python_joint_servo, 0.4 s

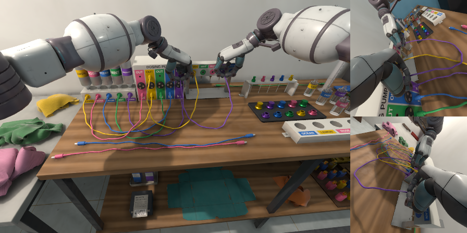R joints 133 42 -97 58 133 -69 -78, 938 -287 936, 17 7 -98, 10 99 8, 0, tips 24 48 133, 28 68 136, 9 54 87. L joints 128 19 -88 64 109 -54 -43, 936 -85 926, 18 -5 -98, -17 98 -9, 0, tips 25 -47 134, 28 -66 135, 9 -54 89. Torso joints 287. Base. Head -5 38. Camera 261 -7 1249, 78 -6 -62, -8 -100 0
right.servo_j([2.324, 0.734, -1.700, 1.017, 2.330, -1.201, -1.360])
right.gripper.move(0.000)
right.move_thumb(0.024, 0.048, 0.133)
right.move_index(0.028, 0.068, 0.136)
right.move_middle(0.009, 0.054, 0.087)
left.servo_j([2.229, 0.330, -1.531, 1.121, 1.910, -0.950, -0.755])
left.gripper.move(0.000)
left.move_thumb(0.025, -0.047, 0.134)
left.move_index(0.028, -0.066, 0.135)
left.move_middle(0.009, -0.054, 0.089)
torso.move(0.287)
base.move(0.000, 0.000, 0.000)
head.move(-0.080, 0.666)

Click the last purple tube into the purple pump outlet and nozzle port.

right.servo_j([2.301, 0.834, -1.638, 1.153, 2.359, -1.154, -1.384])
right.move_thumb(0.026, 0.058, 0.128)
right.move_index(0.029, 0.058, 0.130)
right.move_middle(0.009, 0.054, 0.083)
left.servo_j([2.228, 0.328, -1.529, 1.113, 1.912, -0.952, -0.759])
left.gripper.move(0.001)
left.move_thumb(0.024, -0.052, 0.132)
left.move_index(0.028, -0.063, 0.133)
head.move(-0.079, 0.666)
